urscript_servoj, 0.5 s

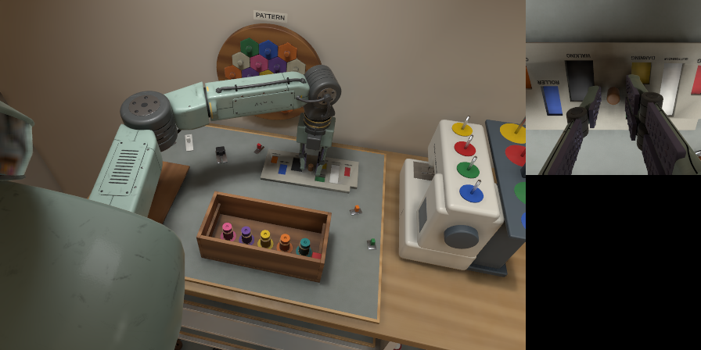R joints -17 92 90 82 -92 -91 113, 764 -239 39, 0 0 -100, 2 -100 0, 27. Torso joints 605. Base. Camera 70 -277 788, 64 15 -76, 23 -97 0
servoj([-0.2999, 1.6117, 1.5628, 1.4371, -1.6056, -1.5830, 1.9802])
rq_move(198)
set_torso([0.605])
set_base([0.000, 0.000, 0.0000])

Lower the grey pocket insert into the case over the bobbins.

servoj([-0.3009, 1.6087, 1.5642, 1.4395, -1.6017, -1.5800, 1.9788])
rq_move(255)
